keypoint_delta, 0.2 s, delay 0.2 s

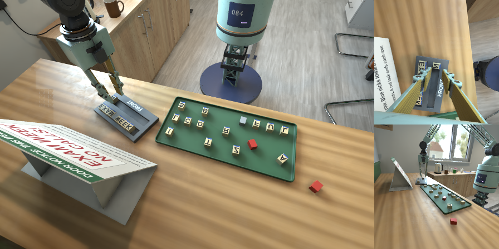R -308 522 507, 0 100 -1, 62 0 78, 38. Camera 592, -4 83 56, 100 5 0

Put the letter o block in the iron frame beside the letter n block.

R594487463501499494500499510
